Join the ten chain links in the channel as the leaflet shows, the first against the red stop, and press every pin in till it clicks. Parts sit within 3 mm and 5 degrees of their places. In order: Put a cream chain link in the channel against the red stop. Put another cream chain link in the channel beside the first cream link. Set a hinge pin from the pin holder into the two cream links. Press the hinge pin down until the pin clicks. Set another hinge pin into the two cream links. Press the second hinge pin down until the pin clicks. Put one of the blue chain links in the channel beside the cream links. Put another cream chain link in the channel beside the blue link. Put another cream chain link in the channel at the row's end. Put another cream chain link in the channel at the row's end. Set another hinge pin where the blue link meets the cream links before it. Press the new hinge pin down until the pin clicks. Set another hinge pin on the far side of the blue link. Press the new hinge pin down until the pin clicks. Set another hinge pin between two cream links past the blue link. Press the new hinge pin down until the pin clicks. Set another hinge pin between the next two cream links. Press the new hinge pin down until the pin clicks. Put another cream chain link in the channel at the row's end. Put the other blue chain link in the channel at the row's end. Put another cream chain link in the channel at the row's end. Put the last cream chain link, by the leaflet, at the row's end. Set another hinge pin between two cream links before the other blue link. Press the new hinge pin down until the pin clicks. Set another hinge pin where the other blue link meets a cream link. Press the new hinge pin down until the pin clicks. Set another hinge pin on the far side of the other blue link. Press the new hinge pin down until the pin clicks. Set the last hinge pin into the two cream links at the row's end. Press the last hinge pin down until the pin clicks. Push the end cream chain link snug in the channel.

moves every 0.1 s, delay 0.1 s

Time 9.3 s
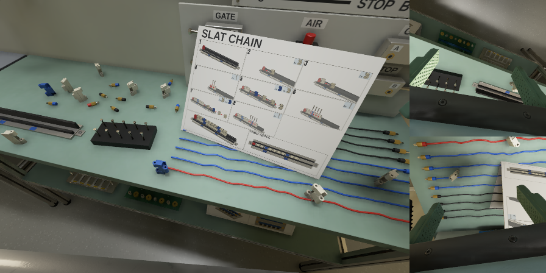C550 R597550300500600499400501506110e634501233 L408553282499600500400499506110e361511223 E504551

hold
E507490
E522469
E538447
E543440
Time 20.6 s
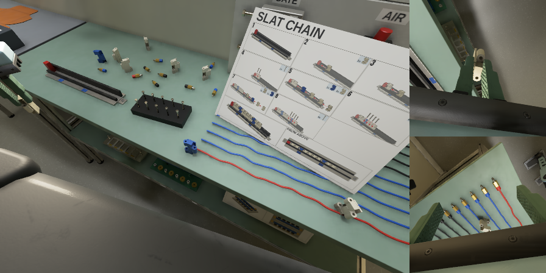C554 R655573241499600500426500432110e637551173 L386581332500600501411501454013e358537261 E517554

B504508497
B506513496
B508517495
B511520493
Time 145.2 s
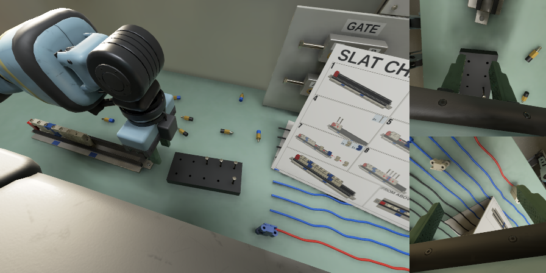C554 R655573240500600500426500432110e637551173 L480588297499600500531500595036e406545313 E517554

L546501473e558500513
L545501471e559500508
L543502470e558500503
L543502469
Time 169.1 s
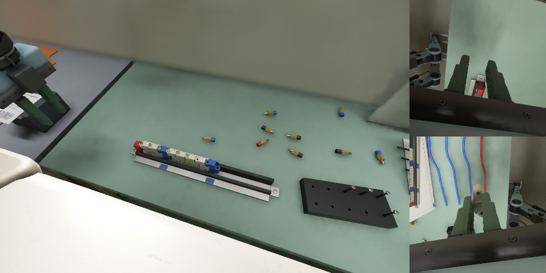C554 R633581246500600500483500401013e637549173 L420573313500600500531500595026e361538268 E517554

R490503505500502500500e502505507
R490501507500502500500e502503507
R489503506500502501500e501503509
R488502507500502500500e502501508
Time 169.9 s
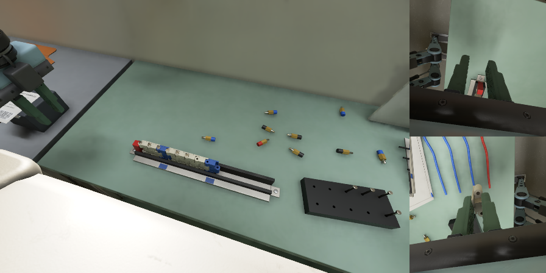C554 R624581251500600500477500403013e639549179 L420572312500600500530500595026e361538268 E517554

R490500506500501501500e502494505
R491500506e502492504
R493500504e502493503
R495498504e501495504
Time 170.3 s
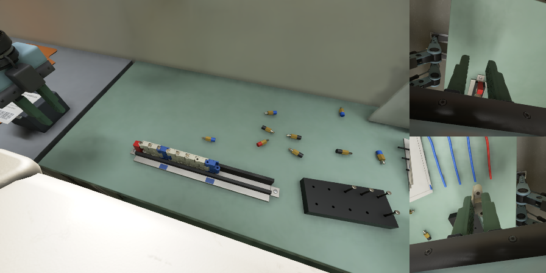C554 R620582254500600500475499403013e640546182 L420573312500600500531500595026e361538268 E517554

R495499502500501500500e501503504
R495499503e501512507
R493500504e500520514
R492497506e500522517
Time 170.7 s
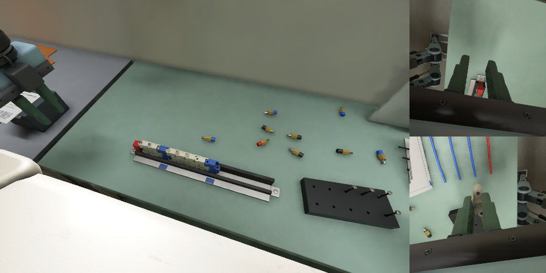C554 R617581255500600500474500403013e640547184 L420572312500600500531500595026e361538268 E517554

R490498506e499520520
R488497506500501500500e499516520
R488495507e500508518
R488496506500501500500e501501514
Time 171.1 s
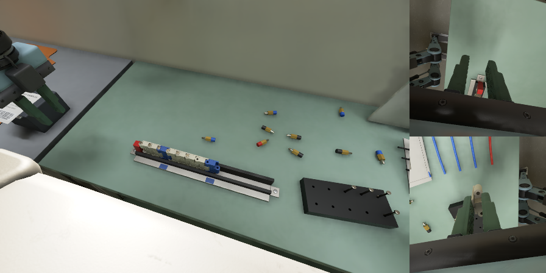C554 R613580258500600500474500403013e640556193 L420573313500600500530500595026e361538268 E517554

R490496505e501497511
R492496504e501494508
R493496503500501500500e502493504
R494497503e501492505
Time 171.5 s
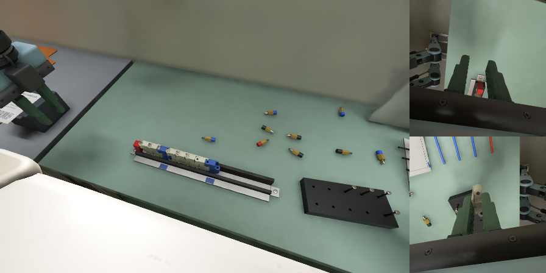C554 R609578260500600500473500404013e640555198 L420573313500600500530500595026e361538268 E517554

R495497503500501501500e501493503
R495497502e501493502
R496497501e501493502
R497497501500501500500e501494502
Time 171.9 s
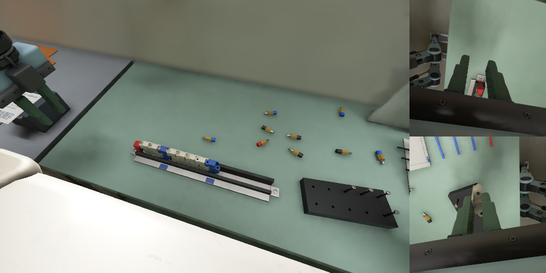C554 R606577261500600500472500404013e641552199 L420573313500600500531500595026e361538268 E517554

R498498501e501495500
R498498501e500496502
Re500497501
R498499500
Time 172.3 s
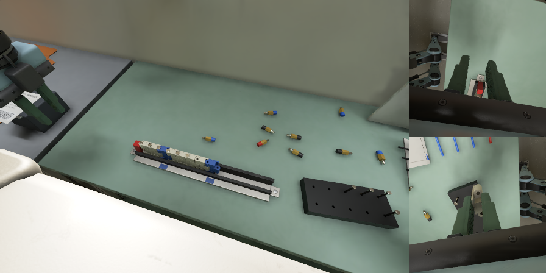C554 R605576262500600500471500404013e641550200 L420573313500600500530500595026e361538268 E517554

R499499500500501500500
hold
hold
hold
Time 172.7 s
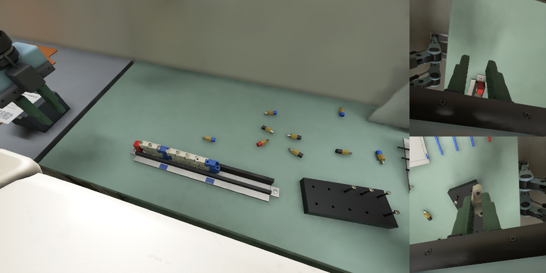C554 R605576262500600500470500405013e641550200 L420573313500600500531500595026e361538268 E517554

R481500507500502500500e500498517
R462501514500505500500e498497537
R451501518500507499500e495495549
R448502519500508500500e492491551
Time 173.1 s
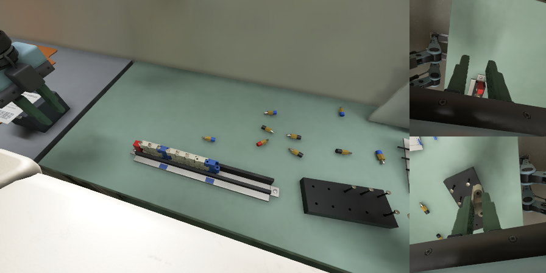C554 R594576266500600500465500406013e641549208 L420573313500600500530500595026e361538268 E517554

R448501519500508501500e488486552
R448502518500507501500e484481551
R447502519500507501500e479478551
R447502520500508501500e474483551
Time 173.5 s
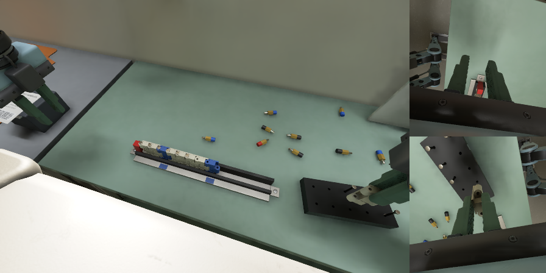C554 R571577274501600500455500411013e635543231 L420573313500600501530500595026e361538268 E517554

R448502519500508501500
R448503519500508501500
R448504519500507500500
R448504519501507500500
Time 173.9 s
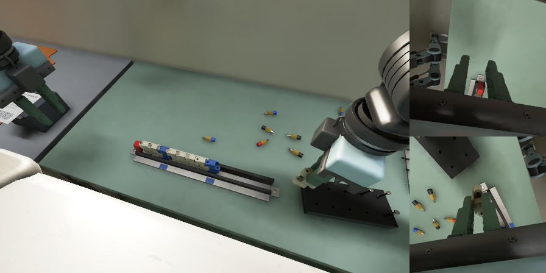C554 R549578282501600499444500417013e622539254 L420573313500600500531500595026e361538268 E517554

R448505519501508501500
R449506518500508501500
R455506516500506501500e460497525
R463505514501505500500
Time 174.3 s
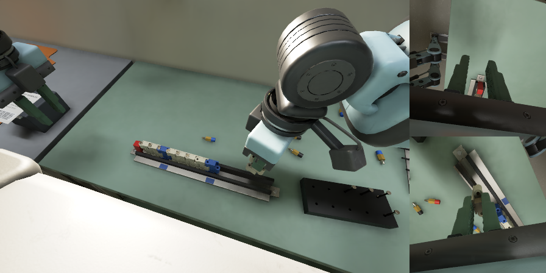C554 R526581290501600499435500424013e602539270 L420573313500600500530500595026e361538268 E517554

R479503508
R493501503500501501500
hold
hold
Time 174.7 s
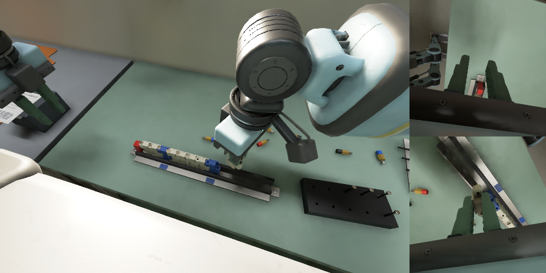C554 R519582293500600500432500426013e593538275 L420573313500600500531500595026e361538268 E517554

hold
hold
R499504500500489500500
R499508500500478500500
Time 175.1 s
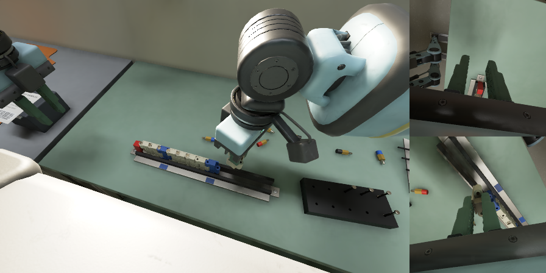C554 R519582293500600500434500425013e593538275 L420573313500600500531500595026e361538268 E517554

R498510500500472500500
R498512500501472500500
R498518500501481500500
R499522500500491500500
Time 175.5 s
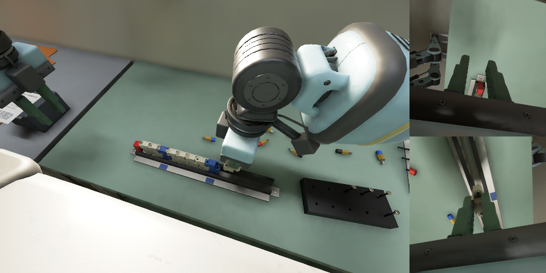C554 R518587293500600500468500405013e592541276 L420573313500600500530500595026e361538268 E517554

R500519502
R501514503
R501514502
R500516501
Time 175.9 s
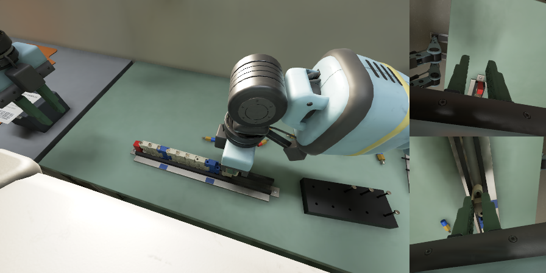C554 R518594293500600500472500404013e592546275 L420573313500600500530500595026e361538268 E517554

R498511501
R496504502
R493503503
R490503504
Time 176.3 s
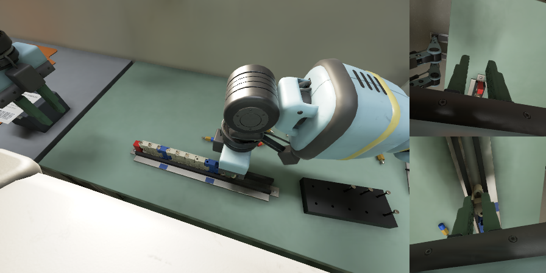C554 R517597294501600500472500404013e592548276 L420573313500600501530500595026e360538269 E517554

R489503504
R490503504
R493503503e495498502
hold
